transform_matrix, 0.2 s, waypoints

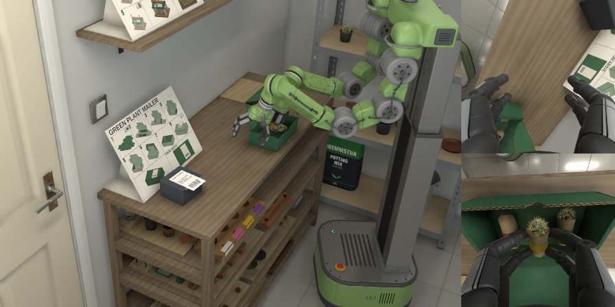R 493 -35 67, 23 -12 -96, 47 88 0, 29, tips 18 -22 146, 18 23 146, -18 19 145, -18 -18 146. L 611 193 142, 37 -7 -92, 93 6 37, 96, tips 18 56 147, 18 -56 147, -18 -55 147, -18 56 146. Base. Camera 653 2104 1306, 1 -84 -55, -100 -3 2
right matrix: -0.854 0.467 0.232 0.493 0.450 0.884 -0.124 -0.035 -0.263 -0.002 -0.965 0.067; gripper: 0.029; thumb: 0.018 -0.022 0.146; index: 0.018 0.023 0.146; middle: -0.018 0.019 0.145; ring: -0.018 -0.018 0.146
left matrix: -0.034 0.926 0.375 0.611 0.996 0.064 -0.068 0.193 -0.086 0.371 -0.925 0.142; gripper: 0.096; thumb: 0.018 0.056 0.147; index: 0.018 -0.056 0.147; middle: -0.018 -0.055 0.147; ring: -0.018 0.056 0.146
base: 0.000 0.000 0.000

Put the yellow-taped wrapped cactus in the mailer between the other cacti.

right matrix: -0.854 0.466 0.233 0.493 0.450 0.885 -0.122 -0.034 -0.263 0.000 -0.965 0.043; gripper: 0.015; thumb: 0.018 -0.012 0.143; index: 0.019 0.009 0.141; middle: -0.017 0.014 0.144; ring: -0.017 -0.012 0.144
left matrix: -0.034 0.927 0.374 0.611 0.996 0.063 -0.067 0.193 -0.085 0.370 -0.925 0.142; middle: -0.018 -0.057 0.147
